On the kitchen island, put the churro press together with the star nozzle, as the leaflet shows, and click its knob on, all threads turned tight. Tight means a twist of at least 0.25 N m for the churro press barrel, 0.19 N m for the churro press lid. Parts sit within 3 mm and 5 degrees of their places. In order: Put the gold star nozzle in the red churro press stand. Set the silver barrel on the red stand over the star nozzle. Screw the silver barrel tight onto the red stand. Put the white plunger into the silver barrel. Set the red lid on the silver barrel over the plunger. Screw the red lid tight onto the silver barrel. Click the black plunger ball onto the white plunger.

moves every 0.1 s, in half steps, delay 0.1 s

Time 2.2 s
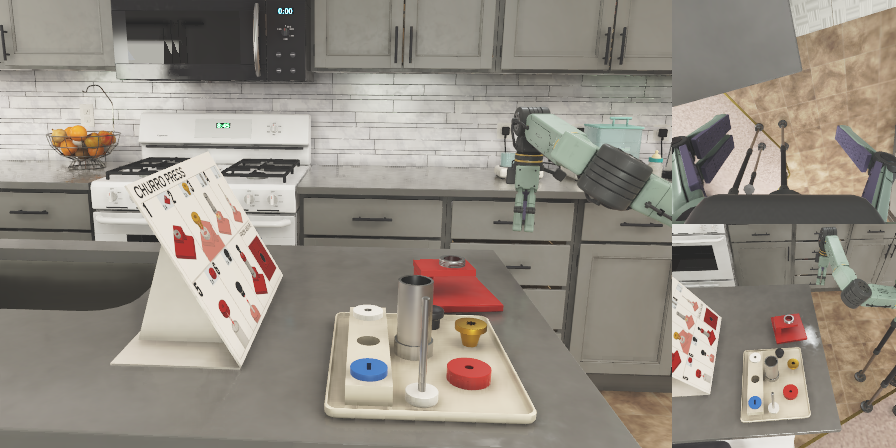C513 R612583599500600500531500595120e622540511

hold
B504503502
B514510507
B527520513
B537528518
B541532521
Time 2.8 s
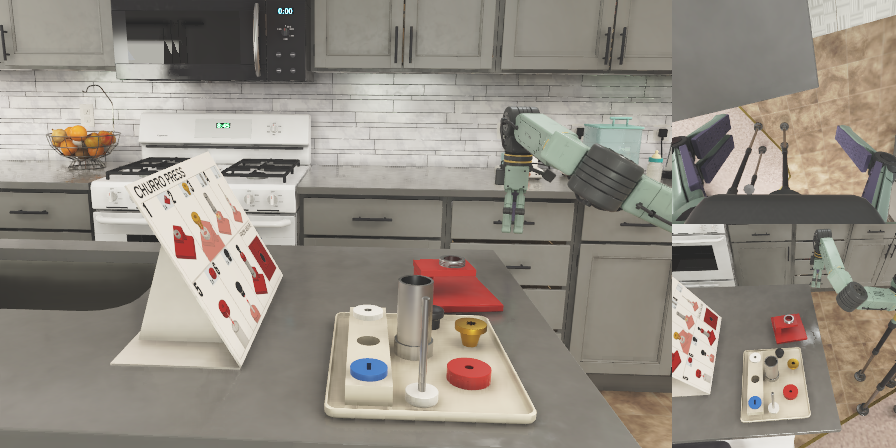C513 R601582592500600500528500596120e615540506

B540531520
B534525517
B524517511
B510507505
hold
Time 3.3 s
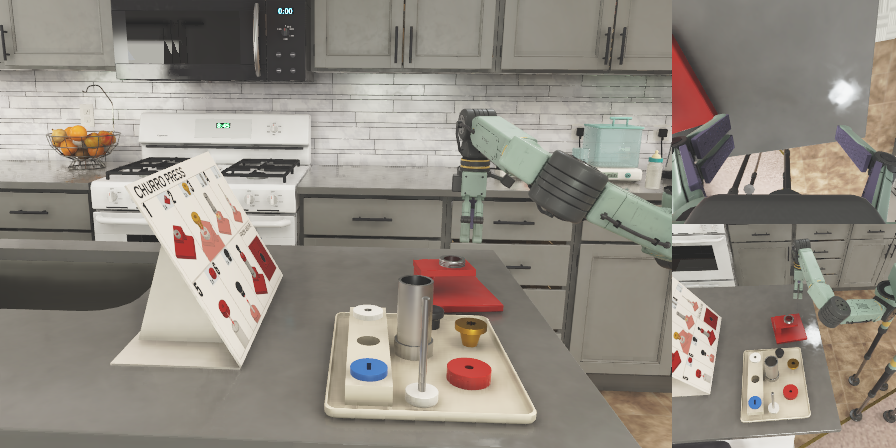C513 R575583575501600500522500597120e594540489

hold
hold
hold
hold
hold
R496486486500490500500
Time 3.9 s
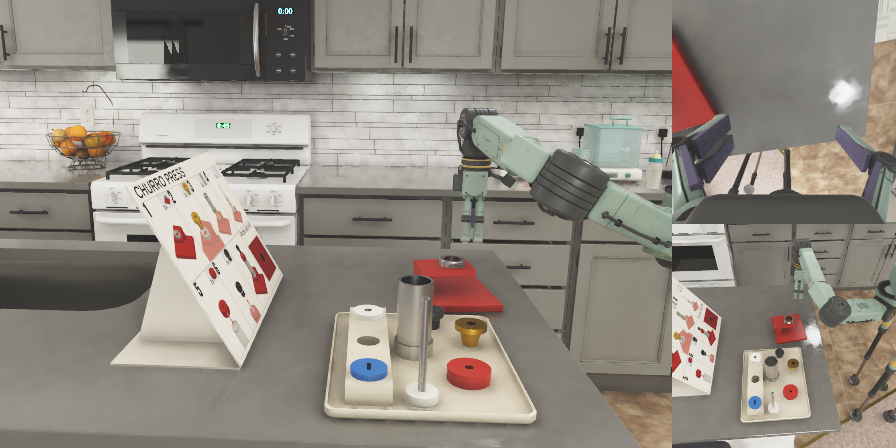C513 R576583575500600500522500597120e593540488

R493474466500482500460
R487470434500478500460
R480472406500476500460
R477476390500478500460
R477480384498480499461
